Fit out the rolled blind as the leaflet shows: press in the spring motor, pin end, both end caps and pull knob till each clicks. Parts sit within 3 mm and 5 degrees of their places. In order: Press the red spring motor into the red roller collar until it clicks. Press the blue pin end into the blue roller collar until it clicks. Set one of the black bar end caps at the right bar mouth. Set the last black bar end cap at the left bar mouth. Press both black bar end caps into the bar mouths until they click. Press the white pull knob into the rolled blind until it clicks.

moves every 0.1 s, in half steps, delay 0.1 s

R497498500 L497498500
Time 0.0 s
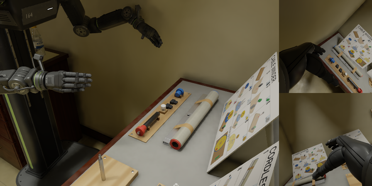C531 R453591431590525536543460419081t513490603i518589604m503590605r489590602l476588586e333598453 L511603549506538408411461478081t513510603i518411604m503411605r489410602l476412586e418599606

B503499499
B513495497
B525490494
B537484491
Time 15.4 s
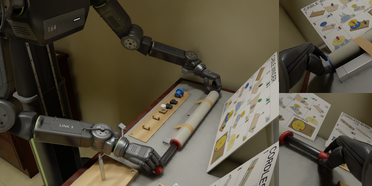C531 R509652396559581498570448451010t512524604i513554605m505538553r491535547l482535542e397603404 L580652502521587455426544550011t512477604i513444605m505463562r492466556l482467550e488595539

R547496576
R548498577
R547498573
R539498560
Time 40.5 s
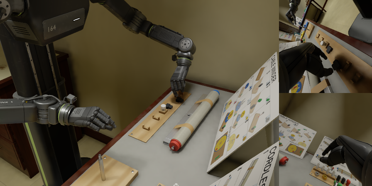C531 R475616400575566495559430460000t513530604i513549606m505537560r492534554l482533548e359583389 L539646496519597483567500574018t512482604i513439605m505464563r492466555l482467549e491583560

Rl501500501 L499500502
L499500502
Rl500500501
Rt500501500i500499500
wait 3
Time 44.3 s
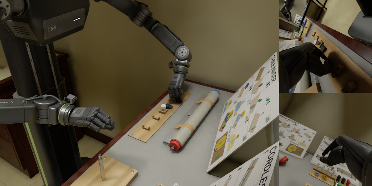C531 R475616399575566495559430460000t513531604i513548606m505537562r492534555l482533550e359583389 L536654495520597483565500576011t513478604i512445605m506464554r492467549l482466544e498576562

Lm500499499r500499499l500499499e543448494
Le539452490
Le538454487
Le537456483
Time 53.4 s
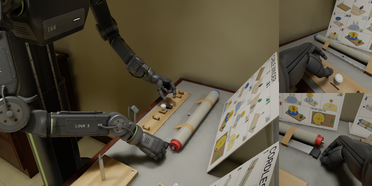C531 R512656417530585544583500444000t513531604i513548606m505537562r492534555l482533550e410596392 L527644484526570434407500464019t512483604i513439605m506464562r492466555l482468550e456593567

hold
R500500500
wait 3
L499504494513502506500
L500510490525502510500
L500520487534502515500
L501530486534502515500
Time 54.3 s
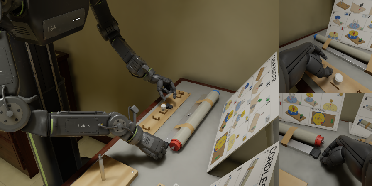C531 R512656417530585544583500444000t513531604i513548606m505537562r492534555l482533550e410596392 L527645484524574438407500464019t512483604i513439605m506464562r492466555l482468550e459593566

L500534487533502513500
L500534490528500513500
L500526497524486512500
L499516504521472509500
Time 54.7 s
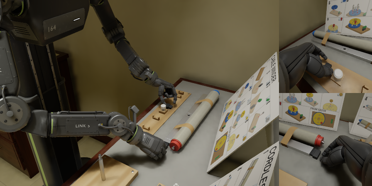C531 R512656417530585544583500444000t513531604i513548606m505537562r492534555l482533550e410596392 L527651482518586452406500465019t512483604i513439605m506464562r492466555l482468550e465595561

L498510509518462509500e472536439
Rt499500501 L498508512517458508500e457540429
L495506509515456510500e448542418
Re504496495 L491504508516456513500e443540408
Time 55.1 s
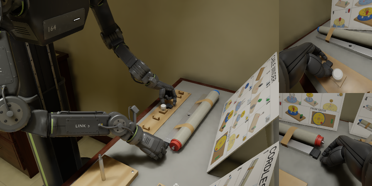C531 R512656417530585544583500444000t513531605i513548606m505537562r492534555l482533550e410596392 L527653484520591465414499449019t512483604i513439605m506464562r492466555l482468550e462600553

Rt499500500 L489500504516454513500e425538386
L486500504514454514500e406532355
L485500506514454514500e399520335
L484502507514456514500e414504336
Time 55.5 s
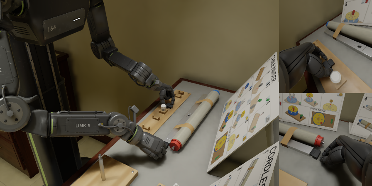C531 R512656417530585544583500444000t513531605i513548606m505537562r492534555l482533550e411595391 L527654485521595477429499430019t512483604i513439605m506464562r492466555l482468550e451607536

Rt499500499 L485502506511468509500e444496378
L489502504e471494431
Rt498500499 L493502505504492501500
Lt500500501
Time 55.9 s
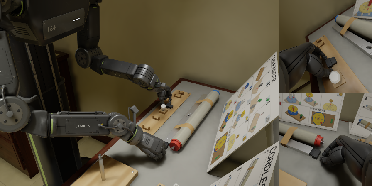C531 R512656417530585544583500444000t513531604i513548606m505537562r492534555l482533550e411595391 L524654486518597486444499417019t512483604i513439605m506464562r492466555l482468550e440607515

hold
hold
L500498500
Lt501496500i500503500
Lt500493500i500505500
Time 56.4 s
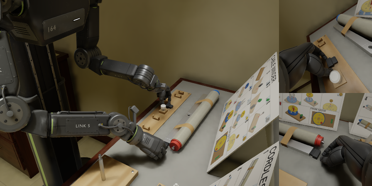C531 R512656417530585544583500444000t513531604i513548606m505537562r492534555l482533550e411595391 L524654486518598488445500417019t512483605i513439605m506464562r492466555l482468550e439607514

Rt498500501 Li500505500
Lt500494500i500505500
Lt501495499i501505499
Rt499499500 Lt501489497i501511497m500500498r500500498l500499499
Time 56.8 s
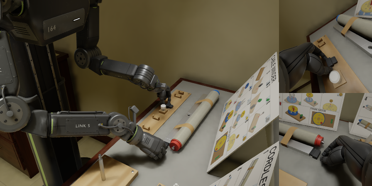C531 R512656417530585544583500444000t512532605i513548606m505537562r492534555l482533550e411595391 L524654486518598488445500417012t512478605i512442606m506464562r492466555l482468550e439607514

Lt502482494i503518494m500500497l501500498
Lt502482494r500500497l501500498
L499496502498500499500t502481494i503519494m500500497l501500498
L499476504493500489500r500500498l500500498e491500524
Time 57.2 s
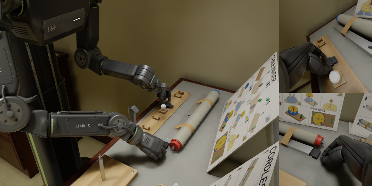C531 R512656417530585544583500444000t513531605i513548606m505537562r492534555l482533550e411595391 L524654486518598488445500417010t513476605i513443605m506464559r492466553l483467548e439607514

Rt498499500 L502456510486504479500m500500497r500500498l500500498e490500551
L518450519488518477500r500500498l500500498e505502583
Rt498499500 L535458530491532483500e522502597
L552470541496544489500m500500497r500500498l500499498e538498600
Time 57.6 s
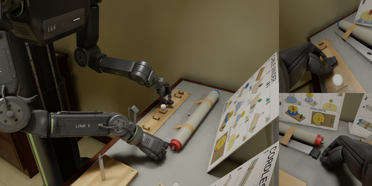C531 R512656417530585544583500444000t513531604i513548606m505537562r492534555l482533550e411595391 L525649487526595482443500418010t513476605i513443605m506464556r492466551l482467545e438607520

L559476545499548494500
L562480547501550496500
Rt499498500 L563482546504550495500m500499499r500499499l500499499
L560482540504548495500e531490551
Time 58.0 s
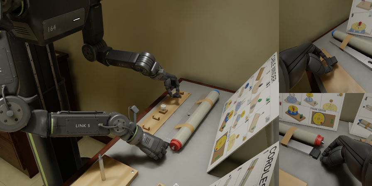C531 R512656417530585544583500444000t512531604i513548606m505537562r492534555l482533550e411595391 L534645493525594475424502435010t513476605i513444605m506464553r492466549l482466544e445606536

L545488531503538497500e493502489
L523492519e476508463
Lm500499500r499499499
Rt499498501
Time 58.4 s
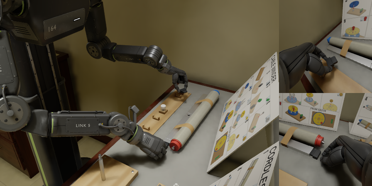C531 R512656417530585544583500444000t512531604i513548606m505537562r492534555l482533550e411595391 L542643498520594471411504454011t513476605i513444605m506463553r492465548l482465543e447606540

hold
hold
L499500502
L507494501502500494500
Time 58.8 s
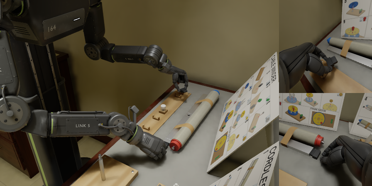C531 R512656417530585544583500444000t512531604i513548606m505537562r492534555l482533550e411595391 L542643499520594471411505455011t513476605i513444605m506462553r491465547l482465543e446606538

L526478503505500481500e521496519
L546460503508500468500e527496521
L562448506511502458500
L570442505510502452500e534496515
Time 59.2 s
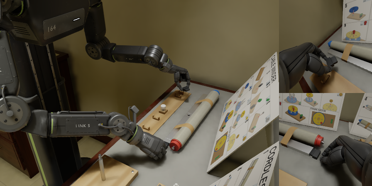C531 R512656417530585544583500444000t513531604i513548606m505537562r492534555l482533550e411595391 L546640499527592473412513455011t513476605i513444605m506462553r491465547l482465543e448606540

L575440506510502449500e537498512
L576438504510502449500e536500500
L575440506511502448500e530502485
L576438507511502448500e527504473
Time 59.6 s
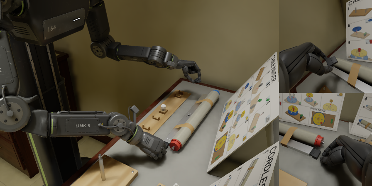C531 R512656417530585544583500444000t512531604i513548606m505537562r492534555l482533550e411595391 L558631500550584478418538457011t513476605i513444605m506462553r491465547l482465543e454605542

L576440507511502448500e528506466
L568440511513506449500e527504470
L548444523516510451500
L517450539518518458500e491496518
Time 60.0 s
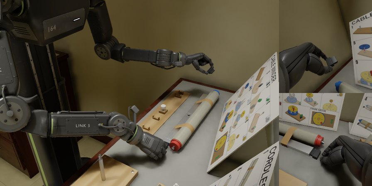C531 R512656417530585544583500444000t512531605i513548606m505537562r492534555l482533550e411595391 L572620501572567482432563462011t513476605i513444605m506462553r491465547l482465543e458606537

Rt499498500 L477458561522526466500e461488556
L444466576524534473500e439476595
L424472588527538478500e438452635
L416476592531538481500e453418670
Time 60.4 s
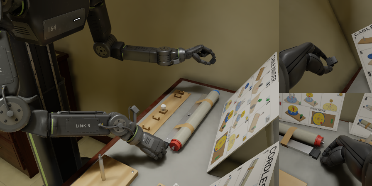C531 R512656417530585544583500444000t513531604i513548606m505537562r492534555l482533550e411595391 L572613509582553479443579477011t513476605i513444605m506462553r491465547l482465543e454604544

L417478590530540485500
L428488573529540493500
L454508548524538509500
Rt500498501 L484530520521532525500
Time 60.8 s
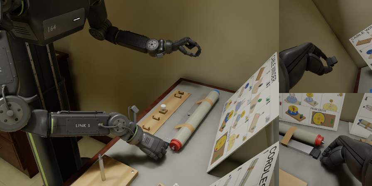C531 R512656417530585544583500444000t512531604i513548606m505537562r492534555l482533550e411595391 L559610524581551471448585503011t513476605i513444605m506462553r491465547l482465543e448589571

L510548500520524536500
L526558487517520542500
L532560482518516545500
L533562478515516548500
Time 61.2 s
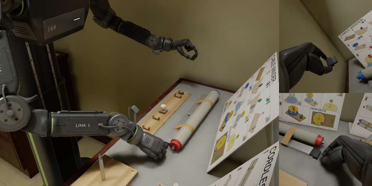C531 R512656417530585544583500444000t513530605i513548606m505537562r492534555l482533550e411595391 L559617525567566466437575521011t513476605i513444605m506462553r491465547l482465543e453581580

Rt499499500 L533564478515516548500
L533568478514514550500
Rt499500500 L535568479517514549500
L537566479517514549500
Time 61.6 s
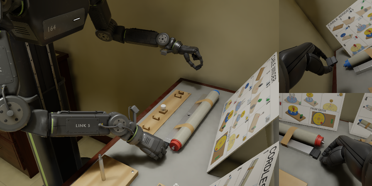C531 R512656417530585544583500444000t513530605i513548606m505537562r492534555l482533550e411595391 L564628522544584467423554533011t513476605i513444605m506462553r491465547l482465543e457594565

L537564479517514549500
L537564479518514548500
L537566479518514548500
L537566479517512547500
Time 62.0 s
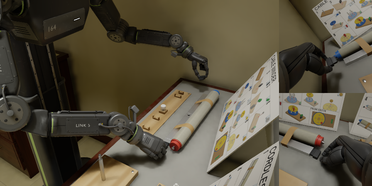C531 R512656417530585544583500444000t513530605i513548606m505537562r492534555l482533550e411595391 L569640518517595472414528543011t513476605i513444605m506462553r491465547l482465543e472593561

Rt499500500 L539566477514510540500
L533562475511508532500
L520548475508506519500
Rt499501500 L508532478
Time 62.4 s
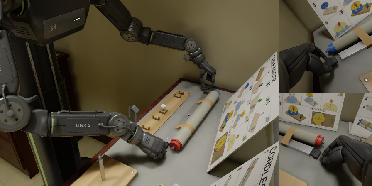C531 R512656417530585544583500444000t513530605i513548606m505537562r492534555l482533550e411595391 L575651515492598480413504550011t513476605i513444605m506462553r491465547l482465543e489590551

L501516486
hold
hold
Rt498501499
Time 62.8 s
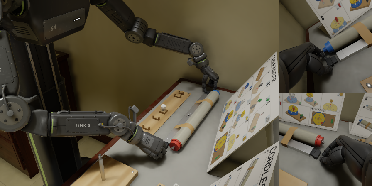C531 R512656417530585544583500444000t513531605i513548606m505537562r492534555l482533550e411595391 L576655512488598482414499551011t513476605i513444605m506462553r491465547l482465543e493590546

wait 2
L497498497
L495498496
Rt498500500 L495498493
L493498492
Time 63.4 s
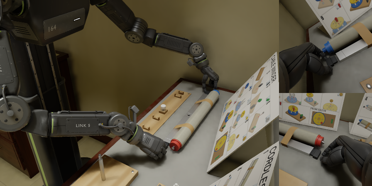C531 R512656417530585544583500444000t513531604i513548606m505537562r492534555l482533550e411595391 L576655512488598482414499551011t513476605i513444605m506462553r491465547l482465543e493590546

L492498491
L492498491
L492498491
L493500492
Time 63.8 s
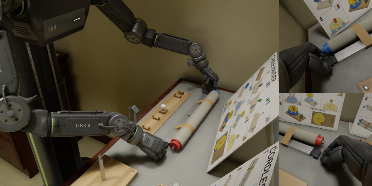C531 R512656417530585544583500444000t512531604i513548606m505537562r492534555l482533550e411595391 L575655511488598482414499551011t513477605i513444605m506462553r491465547l482465543e492590546

L495498493
Rt499500500
hold
hold
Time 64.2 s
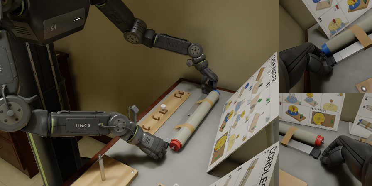C531 R512656417530585544583500444000t513531604i513548606m505537562r492534555l482533550e411595391 L575655510488598482414499551011t513477605i513444605m506462553r491465547l482465543e492591546

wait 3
L497498497
hold
hold
Rt499499501
hold
hold
L497496500500500497500t502484495i502516495
L497496500497500495500t501493498i501507498
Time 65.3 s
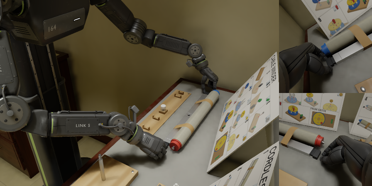C531 R512656417530585544583500444000t513532605i513548606m505537562r492534555l482533550e411595391 L574655510488598482414499551011t513477605i513444605m506462553r491465547l482465543e491591546

L496496502495500493500t500501500i500499500
L496498502495500493500t500501500
Rt499499500 L496498502495500493500t500501500i500498500
L496496505497500495500t500502500i500498500
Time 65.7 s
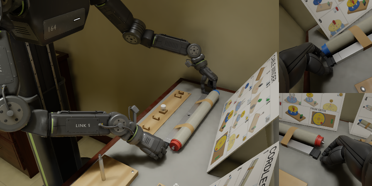C531 R512656417530585544583500444000t513532605i513548606m505537562r492534555l482533550e411595391 L574655510491598480414503551014t513479605i513442605m506462553r491465547l482465543e490591547

L504498511502506501500t500503500i500497500
L513500516504510508500i500498500
Rt498498500 L514502514505510509500i500500499m500501504r500501504l500502502
Li500501500l501502502
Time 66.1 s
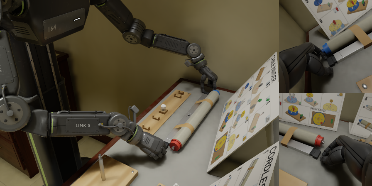C531 R512656417530585544583500444000t513532605i513548606m505537562r492534555l482533550e411595391 L575655511491598480415503553018t513481605i513440605m506462553r491465547l482465543e491591547

Lm500501504
Rt498498500 Ll500500501
Lr500500501l500500501
Lt499501500i500499500
